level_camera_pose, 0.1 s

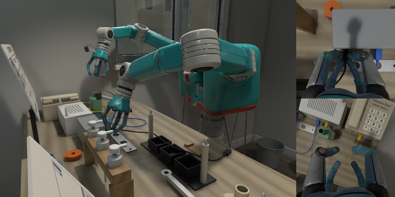R -271 153 1046, -22 94 -26, -12 24 96, 45, tips 0 -29 123, 29 0 124, 0 29 123, -29 0 123. L -138 301 677, -35 92 -21, -92 -28 28, 14, tips 0 15 122, 18 0 123, 0 -12 122, -11 0 123. Base. Camera 351, 0 27 96, 100 1 0
R432538512478594474488524596045t500500500i500500500m500500500r500500500 L466575419465592479408472528014t500500500i500500500m500500500r500500500 B500500500

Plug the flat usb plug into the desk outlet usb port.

Rr499500500 L466575420465592480408472528016t500502500i501500500m500498500r498500500
